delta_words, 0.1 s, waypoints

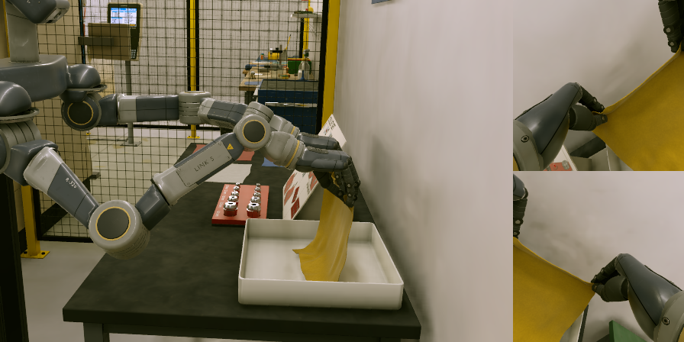R 191 339 1019, 46 89 0, 89 -46 2, 0, tips 16 45 123, 22 53 127, 5 46 125, -12 47 122, -28 49 110. L 198 357 1214, 46 89 -5, -88 46 10, 0, tips 18 -39 126, 24 -52 126, 6 -48 125, -11 -43 56, -22 -42 51. Base. Camera 554, 1 27 96, 100 -2 0

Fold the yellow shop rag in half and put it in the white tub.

R right 20 down 12 near 1 tipaway 0t505534479i496474487m500489493r500500500l500500500 L right 21 down 13 near 1 cw 1 tipleft 2 open 1t499481493i497511496m499506497r501501501l500501501 B500500500
